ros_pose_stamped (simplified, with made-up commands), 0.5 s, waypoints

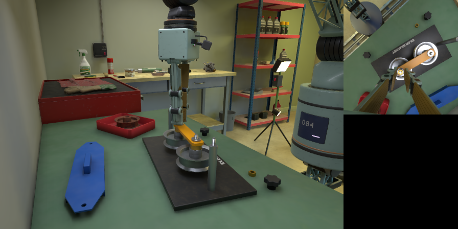R 802 -3 123, 0 0 -100, 76 65 0, 26. Camera 1119 573 314, -43 -86 -28, -89 45 0
pose: {position: {x: 0.8025, y: -0.0027, z: 0.1228}, orientation: {x: 0.416, y: 0.909, z: 0.000, w: 0.001}}
gripper: {position: 0.0260}

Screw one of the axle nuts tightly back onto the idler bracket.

pose: {position: {x: 0.8024, y: -0.0024, z: 0.1231}, orientation: {x: 0.416, y: 0.910, z: -0.001, w: 0.002}}
gripper: {position: 0.0000}
